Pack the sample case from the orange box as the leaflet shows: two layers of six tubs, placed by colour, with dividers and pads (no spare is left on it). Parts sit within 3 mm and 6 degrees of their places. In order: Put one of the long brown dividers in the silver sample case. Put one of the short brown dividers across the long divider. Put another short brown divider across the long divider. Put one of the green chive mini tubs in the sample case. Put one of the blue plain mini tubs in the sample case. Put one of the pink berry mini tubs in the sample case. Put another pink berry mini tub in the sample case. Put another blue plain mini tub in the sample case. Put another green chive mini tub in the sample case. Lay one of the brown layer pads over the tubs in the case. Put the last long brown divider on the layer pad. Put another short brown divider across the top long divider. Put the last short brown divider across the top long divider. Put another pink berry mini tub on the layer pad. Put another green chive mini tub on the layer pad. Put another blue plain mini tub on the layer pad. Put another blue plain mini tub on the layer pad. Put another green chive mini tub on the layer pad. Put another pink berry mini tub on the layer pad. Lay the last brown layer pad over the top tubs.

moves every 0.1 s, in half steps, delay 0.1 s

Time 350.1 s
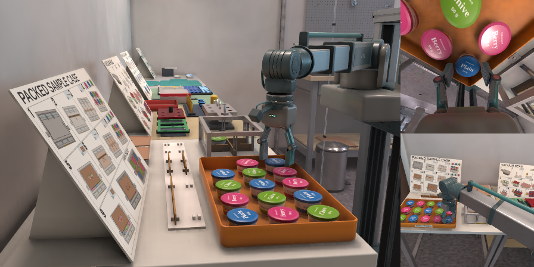C514 R549571470500600500426500568060e564514491

hold
R499500502500500500489
hold
hold
hold
hold
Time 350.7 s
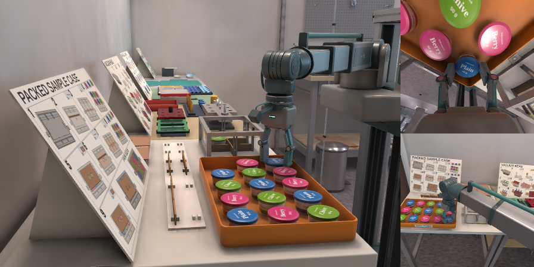C514 R549571471500600500426500568053e564514491

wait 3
R500482500
R500460500
R498424506500504500500
R494398520500510500500
R484390549500522500500
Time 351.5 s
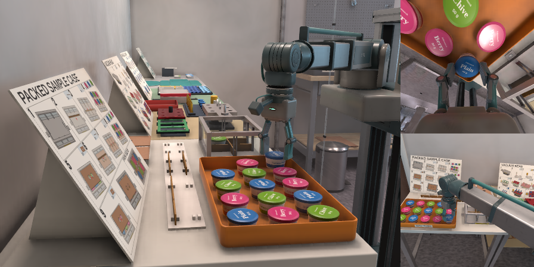C514 R549565471500600500427500568053e564508491

R474402581500534500500
R465432609500544500500
R459460625501550498500
R457484632501552498500
R454498633500554500500
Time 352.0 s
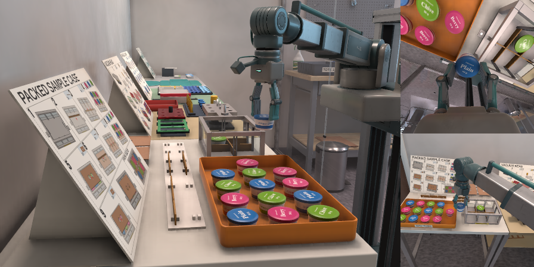C514 R543545490500600500448500585053e559492508

R455506634502552501500
R459508625502548501500
R468512597502538501500
R478512565500526500500
R488510533
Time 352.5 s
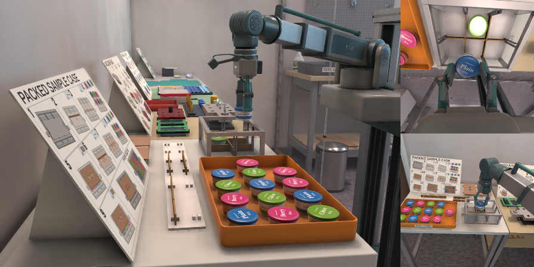C514 R533546518500600499484501599053e552493534

R495504511502506501500
hold
hold
hold
R500516500
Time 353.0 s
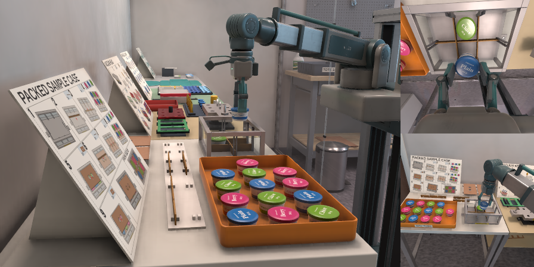C514 R531547522500600500491500600053e551494537

R502536501
R502558501
R502572501
R502576501
R503572499
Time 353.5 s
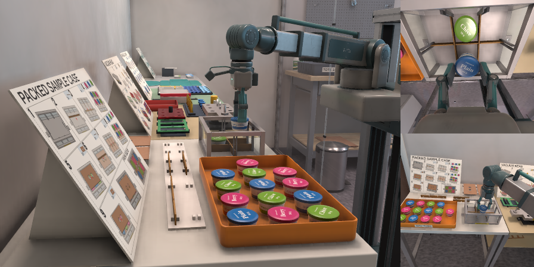C514 R532556522500600500490500600053e552502537

R503556499
R502540501
R502522501
R500510500498500499510
R500504500498500499507
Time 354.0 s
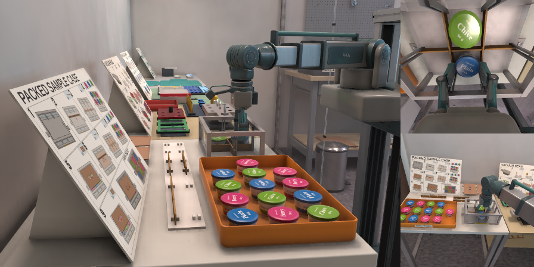C514 R532569523500600500490500600053e552512538

hold
R500500500
hold
hold
hold
hold
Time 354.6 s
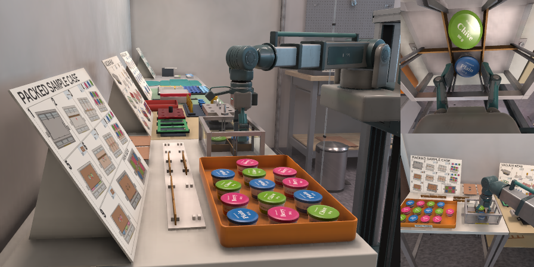C514 R532569522500600499490501600060e552512538

R501482498502498501500
R499460494502494501500
R500428478500488500500
R497406457500478500500
R498412421500464500500
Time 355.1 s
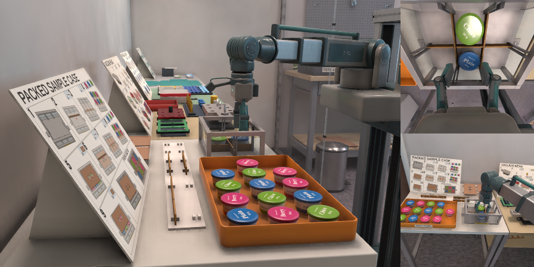C514 R532560520500600500485500599060e552507536

R497434390500452500500
R497468368501444498500
R497496358501440498500
R497518358500438500500
R499534362498440499500
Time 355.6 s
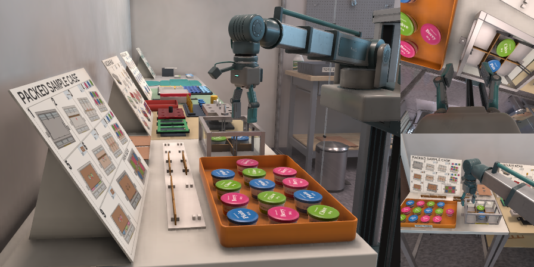C514 R531550494500600501448499585060e549496514

R499554376498446499500
R498570395498454499500
R499568430499468502500
R499556463499482502500
R501532488
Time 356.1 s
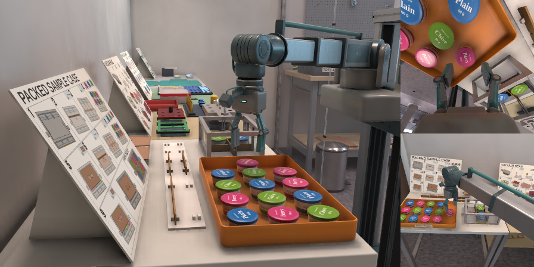C514 R531563470500600501421500561060e547506489

R499514497
hold
hold
R500516500
R500530500
R500532500
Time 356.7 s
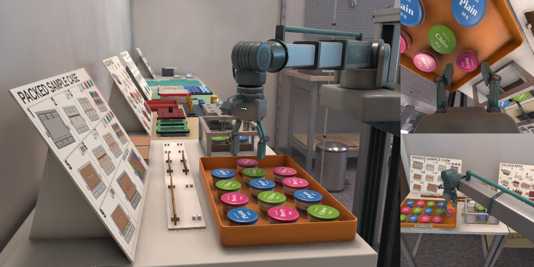C514 R531567469500600500420500559060e547510488

R500522500
hold
hold
hold
R500500500500500500490
hold
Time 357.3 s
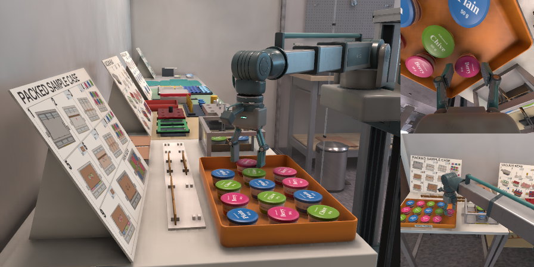C514 R531571469500600500420500559060e547514488

hold
hold
hold
hold
R500500500500500500496
hold
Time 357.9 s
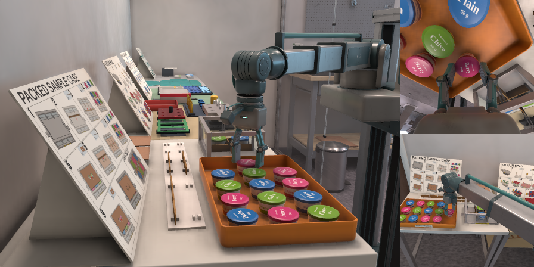C514 R531571469500600500420500559052e547514488

hold
R500482500
R499460502
R497424508
R495398521502500501500
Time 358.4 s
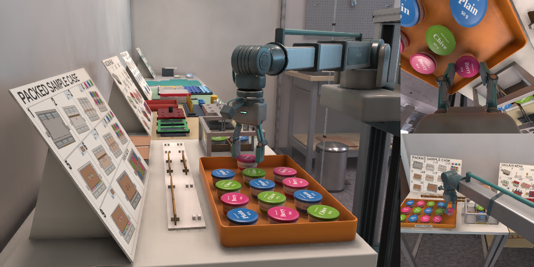C514 R531568469500600500420500559052e547511488

R490388551504500505500
R483400583506502506500
R476430611508502510500
R472458628508504510500
R470482637509504511500
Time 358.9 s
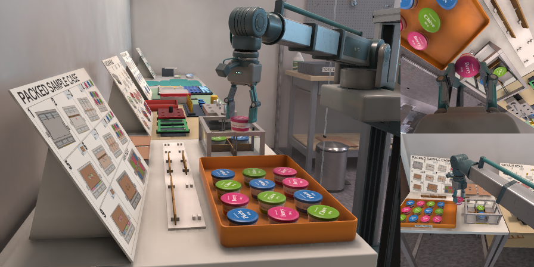C514 R527545485495600503420494560052e547493499

R468494640509504511500
R468500640511502512500
R468502640511502512500
R470504637511502512500
R473506629509504511500
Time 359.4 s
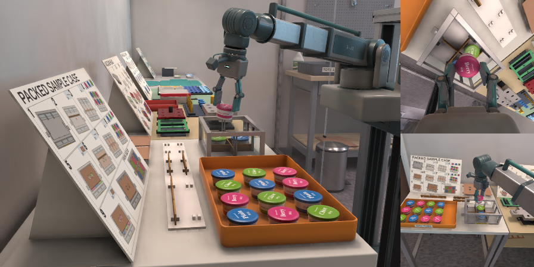C514 R520544517486599511423483561052e547492524

R478508601
R486510568506502506500
R492508533
hold
hold
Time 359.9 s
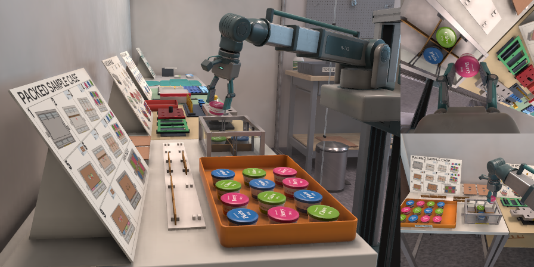C514 R516546535482597515425476562052e547494541

hold
R500518500
R499536502
R499558502
R497572501
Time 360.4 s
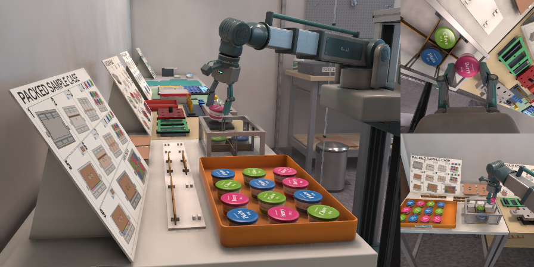C514 R516551536482597515425476561052e547497541

R497576501
R498572503
R499556502
R499540502
R500522500
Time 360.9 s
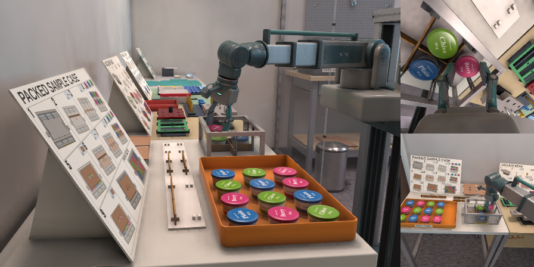C514 R515566536482597515425476561052e547510541

R500512500500500500510
R500504500500500500505
hold
hold
hold
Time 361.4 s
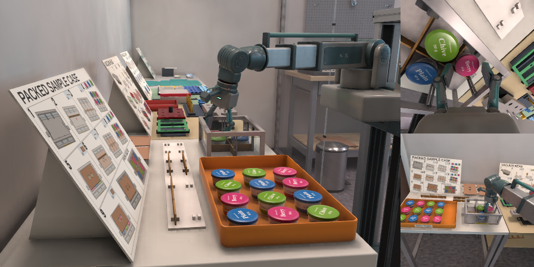C514 R515568536481597515425476561058e547513541

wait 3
R500500500500500500491
R498498503
R494498506
R494498506
hold
R499500502
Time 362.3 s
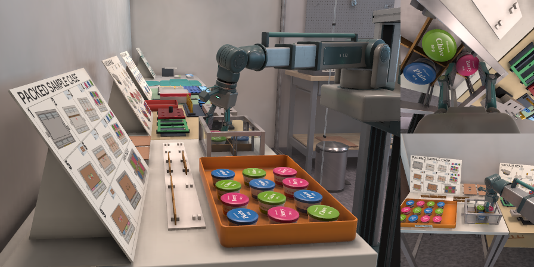C514 R515568537481597515425476561048e546513542

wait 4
R505482496
R512458489
R525420478
R536398464
R547412430497502498500
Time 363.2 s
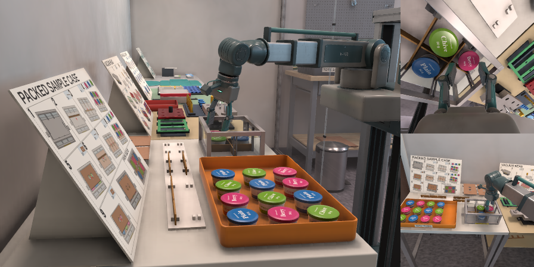C514 R516561535481597515425476562048e548507541

R553446396494504494512
R555484368491506492500
R555506358491506489500
R556518357491506489500
R554522356491504489500
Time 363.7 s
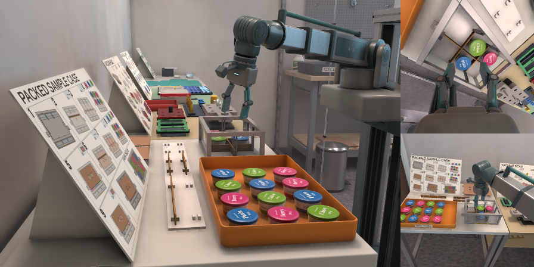C514 R528550512486598512426482565059e555497522

R554524356491504492500
R553526357491506492500
R553528357490506491500
R552530359491506489500
R550536362491504489500
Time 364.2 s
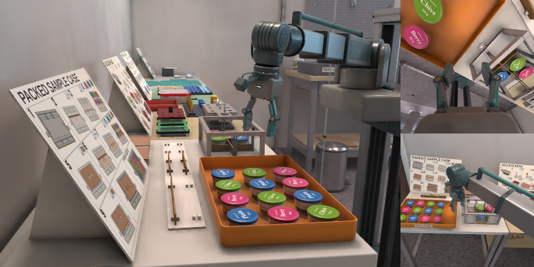C514 R541555479493600506428491569060e560500495

R547542373491504492500
R535544405493504493500
R522540442
R510528475
hold
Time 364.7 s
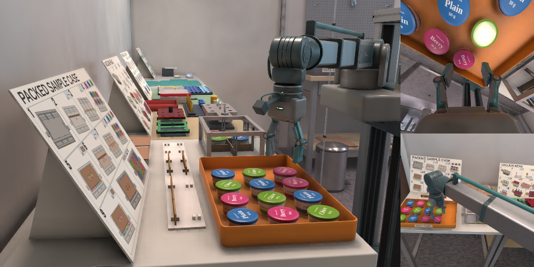C514 R550564454500600501430499571060e564508474

hold
hold
hold
hold
R500516500
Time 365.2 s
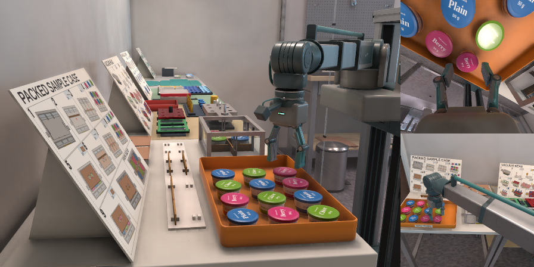C514 R550566453500600500430500571060e564510474

R500530500
R500532500
R500520500
R500510500
hold
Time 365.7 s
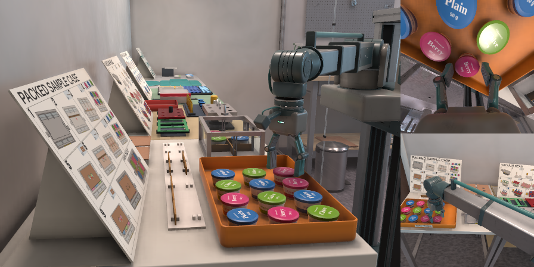C514 R550571453500600500430500571060e564514474

hold
R500500500500500500489
hold
hold
hold
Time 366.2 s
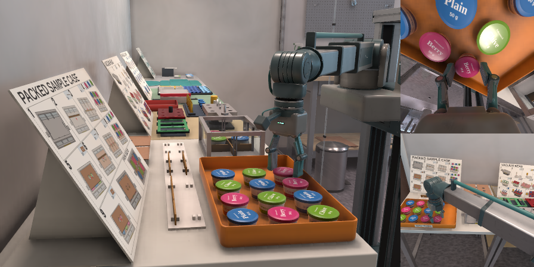C514 R550571453500600500430500571053e564514474

hold
hold
R500500500500500500496
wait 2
R499482502
R497462508498498499500
R491434528497498498500
R483416551494498494500
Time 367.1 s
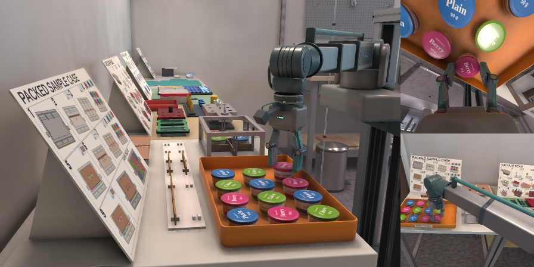C514 R550567454500600500429501571052e564511474

R472412580493496493500
R463424601492494490500
R459444617491492489500
R455456624491494489500
R454466628491494489500
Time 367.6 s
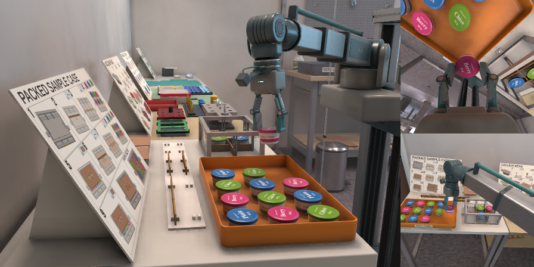C514 R543550474508599493427510568052e556497494

R453470627491494489500
R455478624489492488500
R458488616491494489500
R470500588493496493500
R481512557496496495500
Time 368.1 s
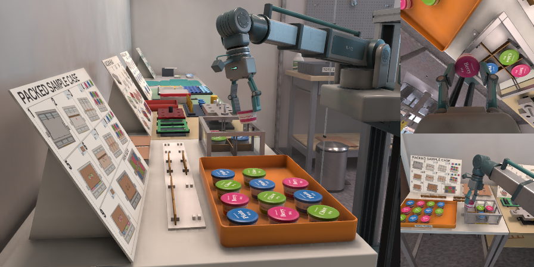C514 R532545503517597485425522563052e543492524

R491512528
hold
hold
hold
R501518498
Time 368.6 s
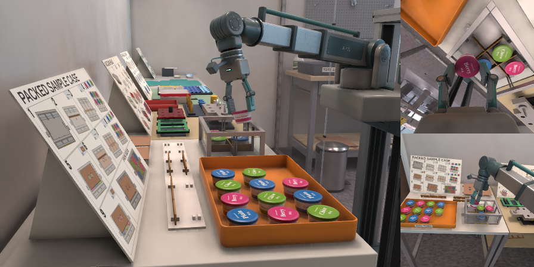C514 R531546508519597485425524561052e540494531

R501536498
R501558498
R502570497
R504576498
R504572498
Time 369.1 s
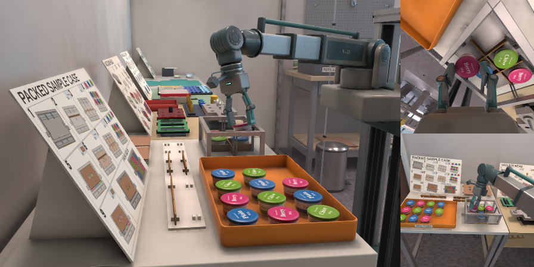C514 R531557507519597485425524561052e540502531

R503558499
R501540498
R500522500
R500510500500502500510
R500504500500502500504
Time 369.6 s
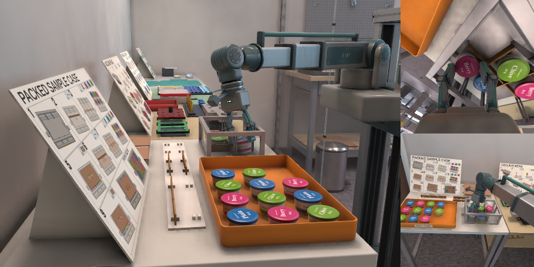C514 R531568507519597485425524561052e541512531

hold
hold
hold
hold
R500500500500500500492
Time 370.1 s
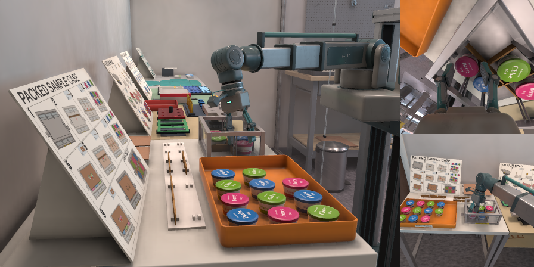C514 R531568507519597484425524562056e541513531

R504500498
R506498494
R506498494
hold
hold
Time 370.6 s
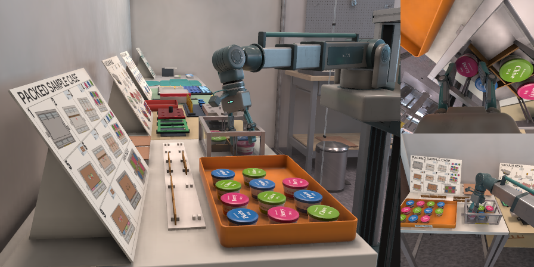C514 R532568506519597484425524562048e542513530

hold
R494480506
R492462509502498504463
R501452506515498517500
R515458496525500531500
R520492492525500531500
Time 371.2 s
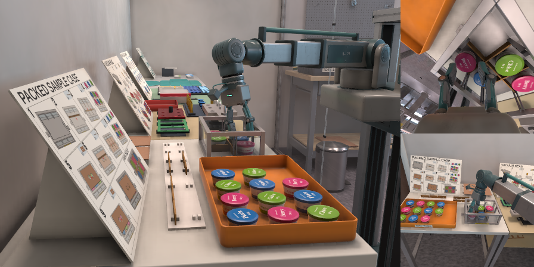C514 R531563507515598487424520562043e543508530

R514524493517500521500
R504530498
R501516498
R501504498502500501500
hold
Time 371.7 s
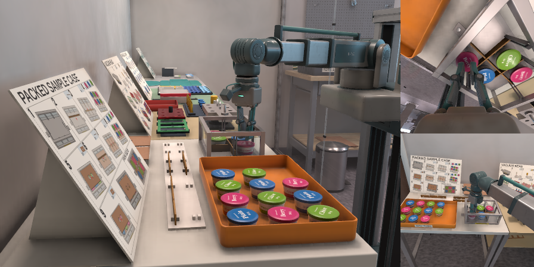C514 R534564506500600500423501563011e553508523

hold
R500510500
R500518500
R500520500
R500512500
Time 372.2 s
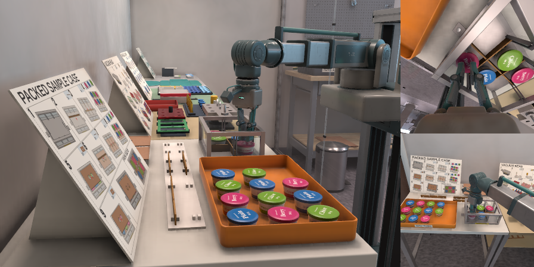C514 R534566506500600500423500563012e553509523

R500506500
hold
hold
R498502499
R497502498
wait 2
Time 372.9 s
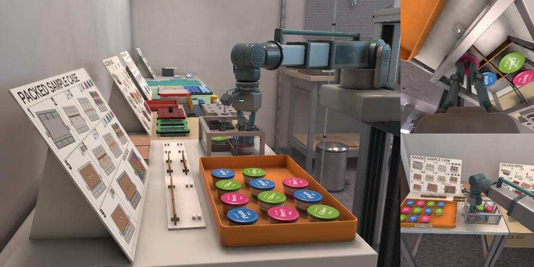C514 R534567506500600500423500563012e553511523

hold
R498500499
R498496499
R498486499
R500476500
R500480500
hold
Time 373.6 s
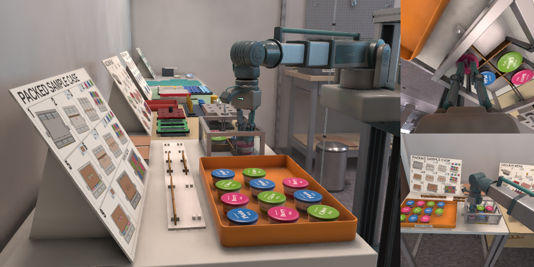C514 R534565506500600500423500563011e552509522

hold
R500500500
hold
R500498500
R500484500
R500464500
R500430500
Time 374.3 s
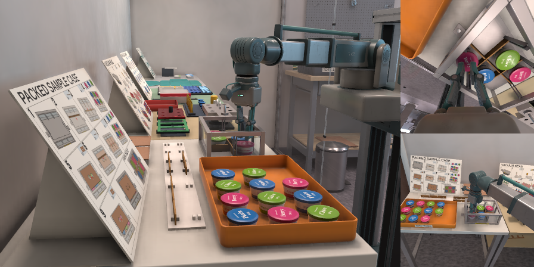C514 R534563506500600500423500563012e552507522

R498406492500506500500
R486424457500530500500
R472460416500558500540
R461498387500578500540
R457518377500584500540
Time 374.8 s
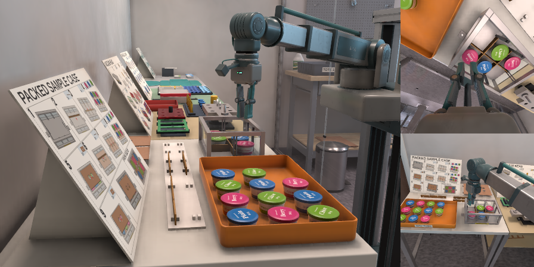C514 R532548499500600500434500575012e550494516

R457530377500584500540
R457534377500584500538
R457538377498584499500
R459540378497584501500
R462544385499580502500
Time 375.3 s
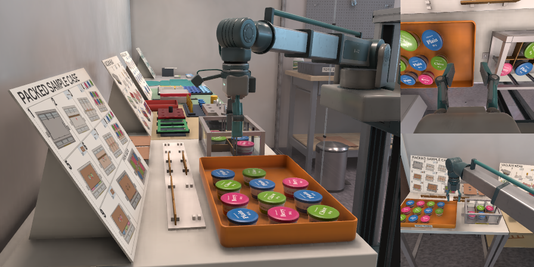C514 R522554471500600501495499600060e539499489

R466550397499572502500
R475550426500554500500
R486542457498534499500
R493526481
hold
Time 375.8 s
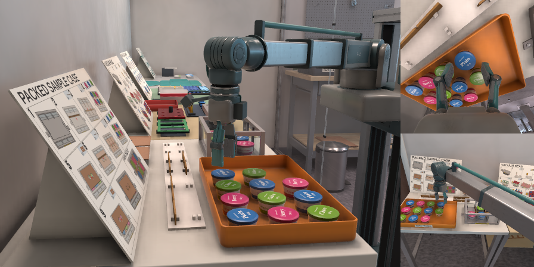C514 R515565450500600500544499590060e531508469

hold
hold
R502516501500506500500
R502530501502512501500
R502532501
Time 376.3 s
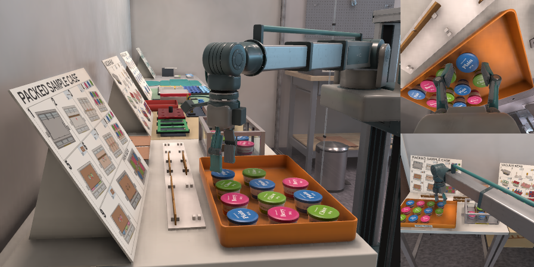C514 R515567449500600500547500588060e531510468

R500520500
R500510500
hold
hold
R500500500500500500489
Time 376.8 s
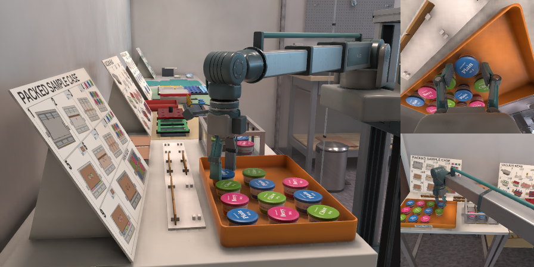C514 R515571449500600500551500586060e531514468

hold
hold
hold
hold
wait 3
R501482503497500501500
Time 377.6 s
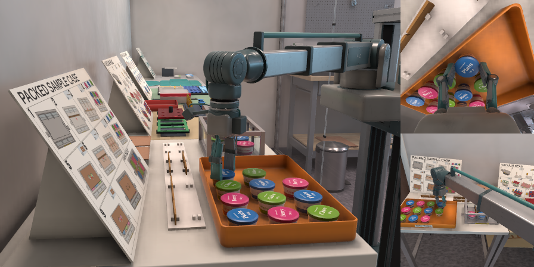C514 R515571449500600500551500586053e531514468

R500462507
R503434528496502502500
R506416552495506504500
R507414582493508507500
R509424605490508508500
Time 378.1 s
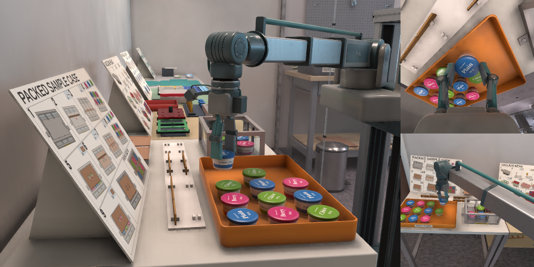C514 R515559456498600497552503585053e532505474

R509442622489510509500
R509454629487510508500
R510464635487510508500
R510470635487510508500
R510478632489510509500
